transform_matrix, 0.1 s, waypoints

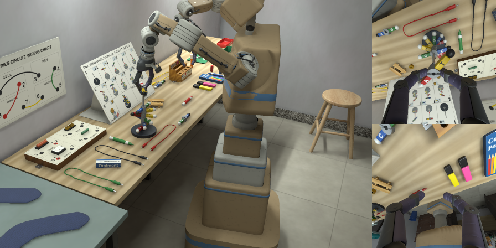R 354 -302 152, -24 29 -93, -76 -65 0, 38, tips 0 -28 146, 0 27 146. L 450 239 227, 17 -11 -98, 49 87 -1, 18, tips 0 17 145, 0 -18 146. Base. Camera -13 1722 910, 16 -86 -49, -98 -20 3
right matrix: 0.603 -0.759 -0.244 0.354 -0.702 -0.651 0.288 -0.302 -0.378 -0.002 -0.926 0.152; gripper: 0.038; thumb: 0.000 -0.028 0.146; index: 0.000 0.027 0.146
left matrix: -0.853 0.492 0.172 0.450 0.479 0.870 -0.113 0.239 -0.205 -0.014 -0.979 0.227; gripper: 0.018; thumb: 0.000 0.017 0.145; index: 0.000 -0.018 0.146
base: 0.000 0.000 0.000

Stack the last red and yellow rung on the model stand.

right matrix: 0.603 -0.759 -0.245 0.354 -0.703 -0.651 0.288 -0.302 -0.378 -0.002 -0.926 0.152
left matrix: -0.848 0.505 0.163 0.449 0.493 0.863 -0.112 0.239 -0.197 -0.015 -0.980 0.216; gripper: 0.004; thumb: 0.000 -0.006 0.135; index: 0.000 0.014 0.130
